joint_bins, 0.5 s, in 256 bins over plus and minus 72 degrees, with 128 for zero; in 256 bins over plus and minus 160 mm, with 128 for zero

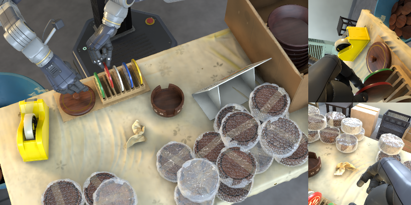R joints 68 76 -58 78 91 -78 10, 547 -357 181, -2 46 -89, 100 4 0, 19, tips 15 23 125, 15 71 126, 6 43 75, -10 41 66, -21 39 59. L joints -28 61 -36 71 30 -74 -39, 482 -256 128, 53 -4 -85, 9 100 0, 0, tips 15 -38 124, 16 -54 125, 7 -43 70, -9 -40 62, -21 -39 56. Torso joints 424. Camera 1364 -508 1408, -46 22 -86, 46 89 -2

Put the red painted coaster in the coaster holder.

128 128 128 128 128 128 128 51 128 128 128 128 128 128 128 128 128 128 128 128 128 128 128 135 125 134 143 114 130 150 0 128 128 129 128 129 128 128 128 124 127 127 125 127 128 126 128
